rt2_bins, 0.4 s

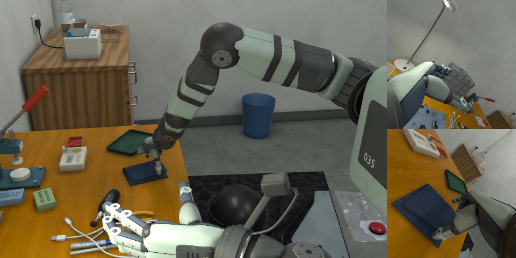R 497 -495 26, 3 -10 -99, 31 -95 10, 57, tips 13 -7 104, 12 87 104, 5 37 62, -9 34 55. L 522 110 334, 32 -95 3, -95 -32 4, 81, tips 13 10 103, 18 -89 104, 3 -89 105, -11 -90 102. Camera 527 520 628, -13 -89 -44, -99 14 0

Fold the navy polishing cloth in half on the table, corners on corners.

0 124 129 120 132 129 131 73 128 128 128 128 128 128 128 128 128 128 128 128 128 128 128 128 128 128 0 128 128 128 128 128 128 128 128 128 128 128 128
